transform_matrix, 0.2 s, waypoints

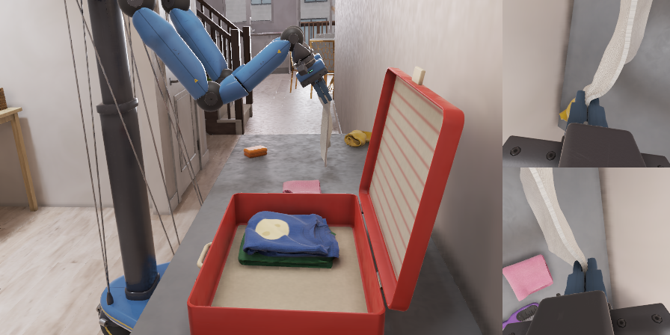R 649 -99 295, 50 1 -87, 87 1 50, 6. L 647 100 294, 50 0 -87, -87 -1 -50, 6. Base. Camera 583 -1605 574, -12 94 -32, 99 11 -4
right matrix: -0.008 0.865 0.501 0.649 1.000 0.006 0.006 -0.099 0.002 0.501 -0.865 0.295; gripper: 0.006
left matrix: 0.008 -0.867 0.498 0.647 -1.000 -0.008 0.003 0.100 0.001 -0.498 -0.867 0.294; gripper: 0.006
base: 0.000 0.000 0.000

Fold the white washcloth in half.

right matrix: -0.008 0.865 0.502 0.648 1.000 0.006 0.005 -0.097 0.001 0.502 -0.865 0.296; gripper: 0.000
left matrix: 0.008 -0.867 0.499 0.646 -1.000 -0.008 0.001 0.102 0.003 -0.499 -0.867 0.294; gripper: 0.000
